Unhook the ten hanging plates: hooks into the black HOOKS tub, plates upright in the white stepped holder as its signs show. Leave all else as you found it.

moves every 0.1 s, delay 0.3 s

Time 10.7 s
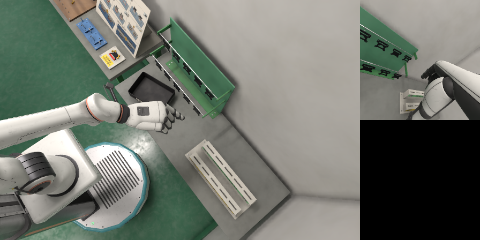C573 R484718314529596495595472513097t521484675i522643678m509562606r486557594l470556585e368608254

R485507521512511500500
R485507520512511500500
R485506519511511500500
R485505518511510499500
R485504516511510498500
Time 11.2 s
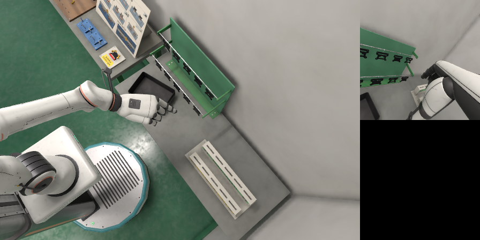C573 R476723328528595510595474485097t521484675i522643678m509562606r486557594l470556585e373608258

R485503515511510498500
R485503514510509498500
R485502513510508498500
R485501512510508498500
R485501511510508497500
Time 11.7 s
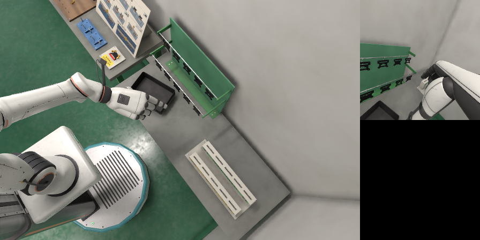C573 R467725338535591524589476460097t521484675i522643678m509562606r486557594l470556585e377608264

R486500510510507497500
R486500509509507497500
R486498509509506496500
R486498509509506496500
R487498507509505496500
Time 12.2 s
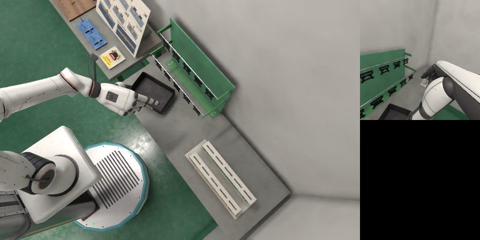C573 R460725345545583534580480443097t521484675i522643678m509562606r486557594l470556585e378608269

R488497506509504496500
R487497506509504497500
R487497505508504497500
R488496505508503496500
R489496505508503496500
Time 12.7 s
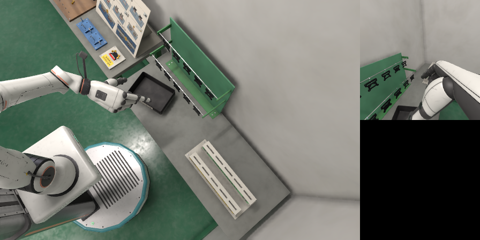C573 R452723349555572542572485432097t521484675i522643678m509562606r486557594l470556585e378609274

R489497504507503497500
R490497503507502497500
R490496503507502496500
R491496502506502497500
R491496502506501497500
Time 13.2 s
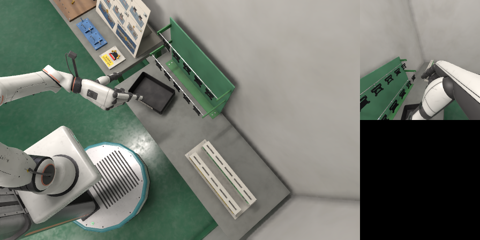C573 R446721353563561548566491425097t521484675i522643678m509562606r486557594l470556585e377610278

R492496502506501497500
R492497502505501498500
R494497501504501498500
R494497501504501498500
R495498501504500498500
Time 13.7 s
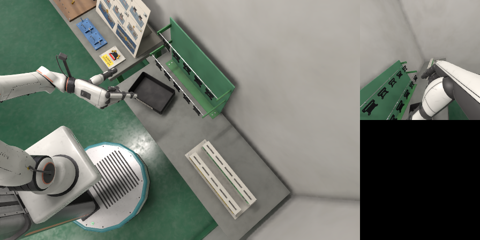C573 R441718355568551553563496423097t521484675i522643678m509562606r486557594l470556585e375610281

R496498500503500499500
R497498500502500499500
R498498500502500499500
R499499499
R499499499501500500500
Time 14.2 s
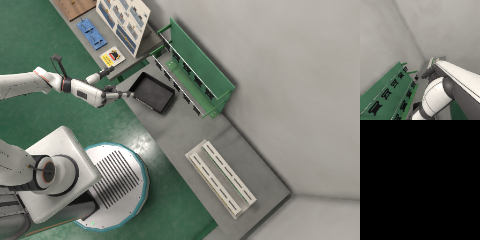C573 R438717355570546555562499422097t521484675i522643678m509562606r486557594l470556585e374611283

hold
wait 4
R501499498
R502499497
hold
hold
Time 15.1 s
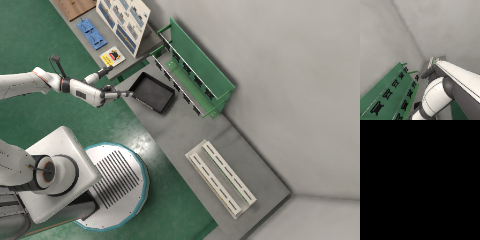C573 R437716356570544556562500422097t521484675i522643678m509562606r486557594l470556585e374611283

hold
R505507506t500505501i500497500
R510516513500501500500t500510501i500491500
R515524520t500514501i500492500
R518529524500501500500t500513500i500494498
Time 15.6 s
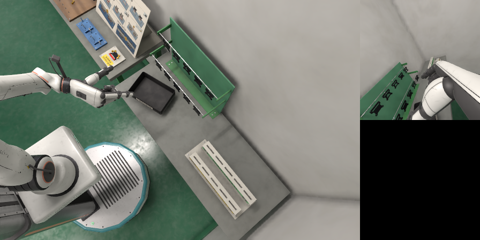C573 R438716356570544556562500422097t521484675i522643678m509562606r486557594l470556585e374611283

R520532527t500512500i500493499
R521535528500501500500t500512500i500489500
R521535528t500513500i500487500
R521534528500500500500t500512500i500488500
R520533528t500511500i500489500
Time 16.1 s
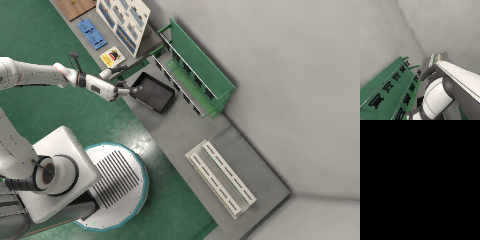C573 R447731369572544554560499420070t522504676i522628678m509562606r486557594l470556585e376619304

R520533528500500501500t500510500i500488500
R519531526t500510500i500488500
R517529524500500500500t500509500i500495500
R513522518t500508500i500495500
R509515512500500500500t500500499m500500499l500500499
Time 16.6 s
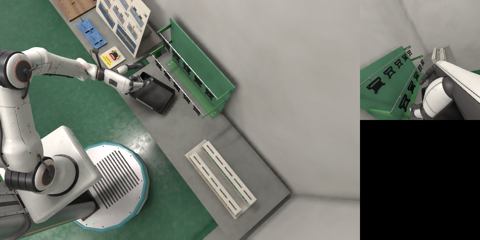C573 R459750385573544553559499419042t522522677i522608678m509562606r486557594l470556585e383637325

R504506506t500503499i500491499m500500496r500501497l500500497
Rt500499500i499500500m501500500r499500500l500499500
Rt500504500i500498499m500500501r499500500l500499500
Rt500500501i499502500r500500502l500500501
Ri500498500
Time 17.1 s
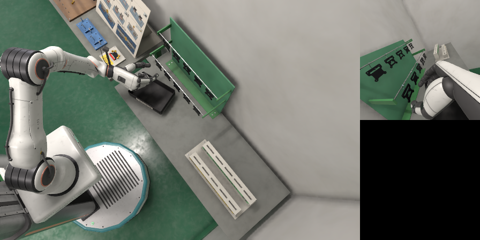C573 R464759393574543552558498419029t521530676i522599678m509562603r486557592l470556583e387649334

Rt500503500i500495500m500500498r500501498l501501499
Rt500501500i500501500m500500501r499500500l501500500
Rr500500501
Rr500500501
hold
hold
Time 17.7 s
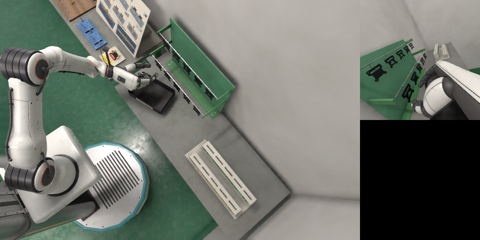C573 R464759393573543552558498419026t522533676i522598678m509562604r486557593l470556584e387648334

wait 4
R504498503
R509497507500499501500
R512497509
R512498508
R511499507
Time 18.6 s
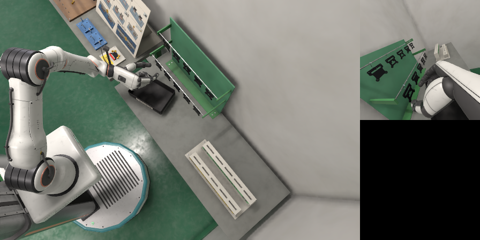C573 R465759394573544552559498419029t522532677i522601678m509562606r486557594l470555584e388649334

R509498506
R505498503
hold
hold
Rt500503500i500498500
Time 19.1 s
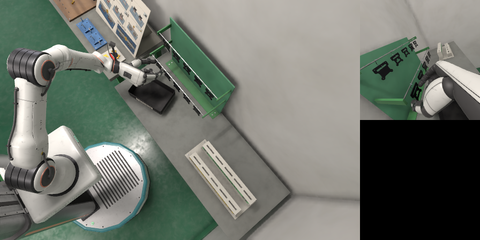C573 R471759399573544553559499419029t522532677i522601678m509562606r486557594l470555584e391650334

Rt500505500i500496500
Rt500505500
Rt500505500i500496500
Ri499496500
Rt499504500i499496500
Rt500504500i500496500
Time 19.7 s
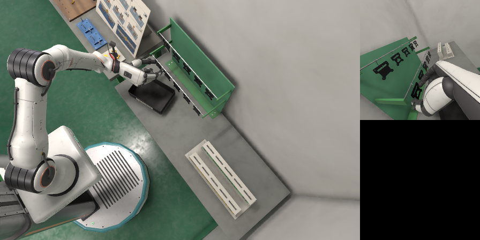C573 R471759399573544553559499419023t522536677i522599678m509562606r486557594l470555584e391650334

Rt500502499i500498499m500500499
Rt501504499i501495499m500500496r500500496l500501497
Rm500499495
Rt500505499m500500495r500500496l501500496
Rm500500495r500500496l501501497
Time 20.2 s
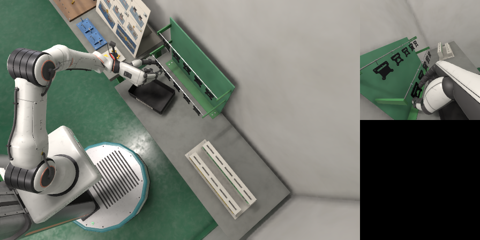C573 R471759399573544553559499419018t521540677i522596678m509562605r486557594l470555584e391650334

Rm500500496r500500496l501501497
R500499499499500501500m500500496r500501496l500501497
R500497499495500506500
R500495499491500512500t501504499m500501498r500502498l500500498
R500493498490500515500
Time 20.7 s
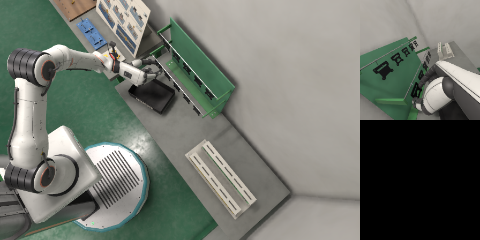C573 R471759399573544553559499419017t521540676i522595678m509562598r486557587l470557579e391650334

R500493498489500515500
R499493497489500515500
R497493497490500514500
R496493496492500511500
R496494496495500507500
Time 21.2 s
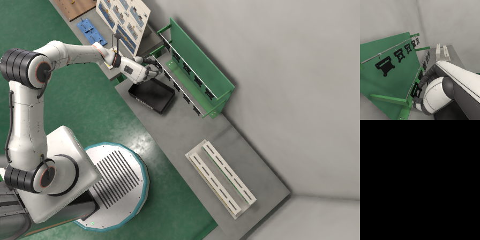C573 R470758398562565544560498420018t522540676i522595678m509562595r486559584l470557576e392643329

R496494496497500503500
R496492496499500501500
R496490496
R497490496
R495491495
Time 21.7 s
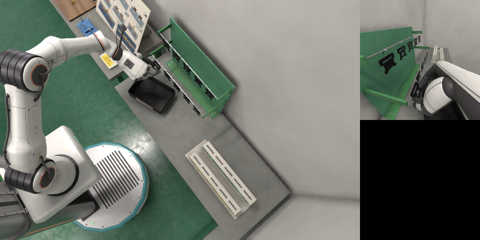C573 R468756396549580535560498420018t522540676i522595678m509562595r486559584l470557576e393639325

R493490492
R491491483
R493494473501500499500
R508498465502500498500
R524502459502500497500
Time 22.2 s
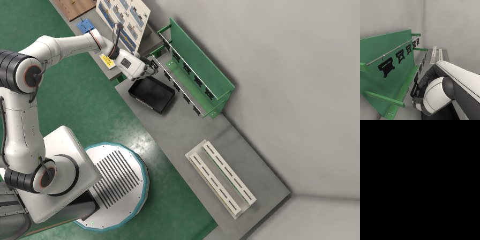C573 R465751394549580535560498420018t522540676i522595678m509562595r486559584l470557576e391635322

R531505457501500497500
R531504456502501497500
R530503457502501497500
R531504456502501497500
R531504456502501497500
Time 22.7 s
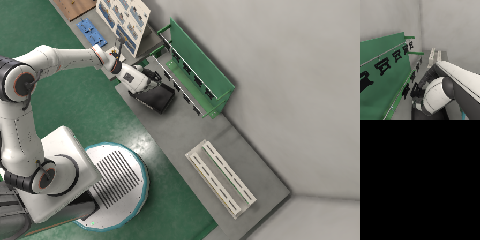C573 R472751376552577537560498420018t522540676i522595678m509562595r486559584l470557576e394628313

R532504456502501496500
R531504457502501496500
R531504456502501496500
R531504456502501496500
R531504457502501497500
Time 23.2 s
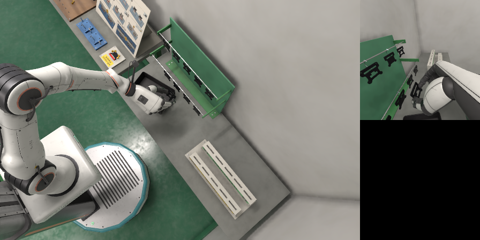C573 R490753353556572540560498420018t522540676i522595678m509562595r486559584l470557576e402625304

R531504457502501497500
R531504456502501496500
R532504455502501496500
R532504456502501496500
R532504456502501496500
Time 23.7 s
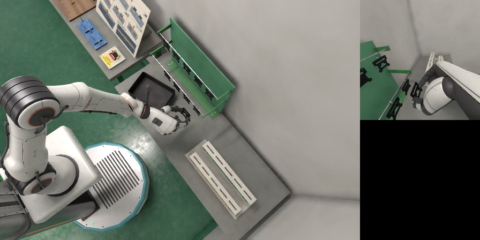C573 R507756330560568543560499420018t522540676i522595678m509562595r486559584l470557576e414625296

R531504457502501496500
R531504457502501496500
R532504457502501496500
R532504457502501496500
R531503457502501496500
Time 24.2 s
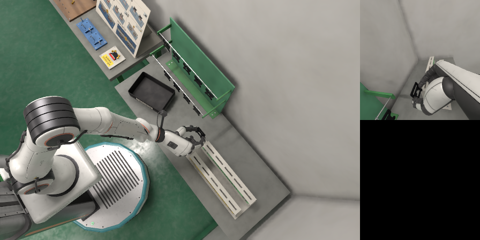C573 R525759307564562546560498420018t522540676i522595678m509562595r486559584l470557576e427629285

R531504456502501496500
R532504456502501496500
R532504457502501497500
R532503457502501497500
R532503456502501496500
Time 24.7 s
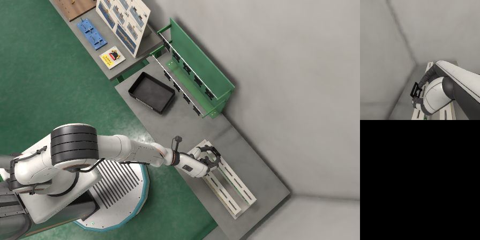C573 R543761284567556549559498420018t522540676i522595678m509562595r486559584l470557576e439636271

R532504456502501496500
R532504456502501496500
R531503457502501496500
R529503459501502497500
R527502463501502497500
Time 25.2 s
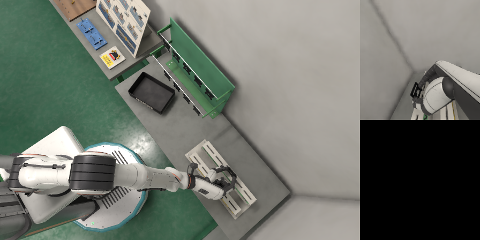C573 R561764262570549551559499420018t522540676i522595678m509562595r486559584l470557576e448646256

R521501471501501497500
R514501479
R507499490
R502497497500501499500
R500498500
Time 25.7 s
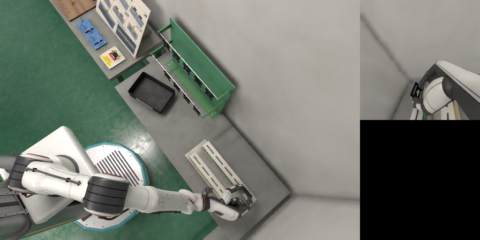C573 R577766242573544553559499419018t522540676i522595678m509562595r486559584l470557576e453657244

hold
hold
hold
hold
hold
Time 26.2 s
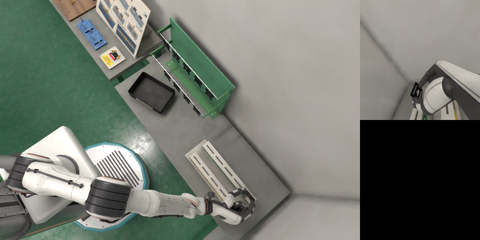C573 R579766239574543552558498419018t522540676i522595678m509562595r486559584l470557576e454659243

hold
R498498501
hold
hold
R499499501
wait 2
R501502501500501499500
R503505502500501498500
R503507502
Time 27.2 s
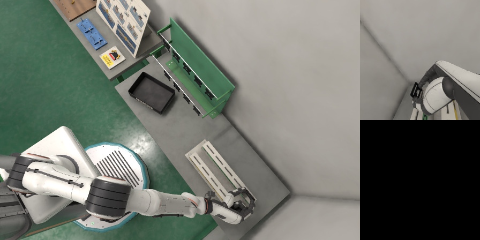C573 R579766239574543552558498419018t522540676i522595678m509562595r486559584l470557576e454659243

R502506501
R500505501500501499500
R499504500t501503500i500496499
Rt500501500i500499500
R499500500t500499500i500501500
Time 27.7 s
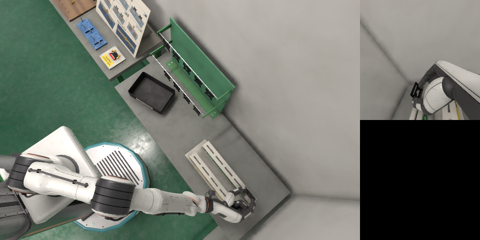C573 R581769240575542551558497418018t522540676i522595678m509562595r486559584l470557576e455663244

Ri500502500
Rt500498500i500502500
Rt500497500i500503500
Rt500496500i500504500
Ri500502500
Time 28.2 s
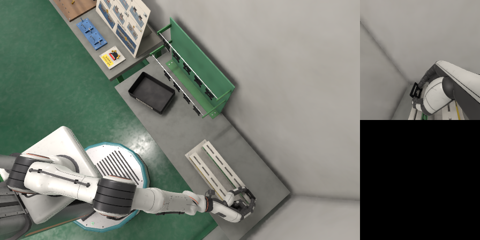C573 R581770240576541551557497418020t522538676i522597678m509562595r486559584l470557576e456664244

hold
hold
hold
hold
R491498494t500498500i500501500m500500504r500499503l500499502
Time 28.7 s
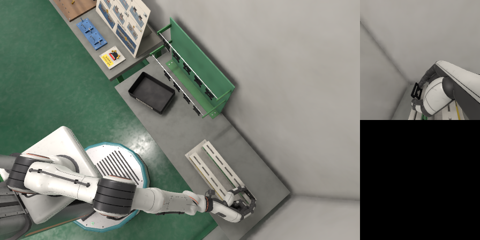C573 R581770240576541551557497418025t522535676i522600678m509562595r486559584l470557576e456664244

R483497489m500499507r500497504l501498504
R478496492m500499508r500497505l501497504
R478494502501499500500t500499500m500500503r500498504l501498504
R477492517m500500503r500500503l500500503
R476489531m500501503r500500503
